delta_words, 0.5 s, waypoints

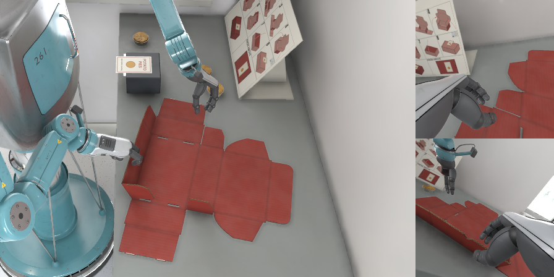R -104 1096 754, 25 94 22, 96 -22 -15, 26, tips 15 26 124, 21 67 125, 4 67 125. L 106 1096 955, -3 90 -44, -76 -31 -57, 30, tips 15 -24 124, 21 -69 126, 4 -69 125. Base. Camera 1956, 9 79 61, 99 -11 0

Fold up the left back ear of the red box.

R right 13 down 30 near 1 tipnear 1 tipright 4 close 15t500507500i500491500m500490500 L right 36 down 37 near 2 tipnear 4 ccw 21 tipleft 8t500500500i500500500m500500500 B500500500
